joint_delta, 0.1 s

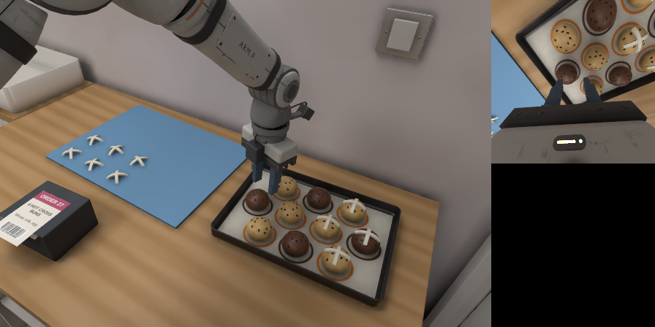R joints 14 48 84 -1 48 8, 666 -149 84, 0 -1 -100, -36 -93 1, 40. Torso joints 556. Base. Camera 182 -363 558, 68 37 -63, 50 -86 4

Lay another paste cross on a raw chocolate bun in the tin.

R452483534501486478500 B500500500
